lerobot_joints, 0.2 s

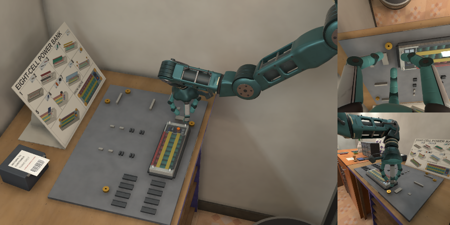R joints 1 37 55 -35 -112 -64, 534 -66 77, 0 0 -100, 57 82 0, 44, tips 0 -36 152, 24 14 153, -23 13 152. Torso joints 834. Base. Camera 193 1149 1267, 23 -69 -68, -95 -31 0
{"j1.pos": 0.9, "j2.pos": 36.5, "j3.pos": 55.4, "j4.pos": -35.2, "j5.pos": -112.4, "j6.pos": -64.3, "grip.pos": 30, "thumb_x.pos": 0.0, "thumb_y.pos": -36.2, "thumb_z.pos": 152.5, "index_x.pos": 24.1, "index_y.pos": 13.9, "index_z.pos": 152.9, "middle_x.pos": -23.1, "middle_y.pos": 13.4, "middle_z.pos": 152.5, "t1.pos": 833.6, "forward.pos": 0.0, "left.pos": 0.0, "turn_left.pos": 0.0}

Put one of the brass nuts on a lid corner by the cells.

{"j1.pos": 1.3, "j2.pos": 28.1, "j3.pos": 70.3, "j4.pos": -39.9, "j5.pos": -108.3, "j6.pos": -81.2, "grip.pos": 23, "thumb_x.pos": 0.0, "thumb_y.pos": -27.7, "thumb_z.pos": 152.5, "index_x.pos": 20.9, "index_y.pos": 12.1, "index_z.pos": 152.4, "middle_x.pos": -21.7, "middle_y.pos": 12.5, "middle_z.pos": 152.4, "t1.pos": 833.7, "forward.pos": 0.2, "left.pos": 0.0, "turn_left.pos": 0.0}
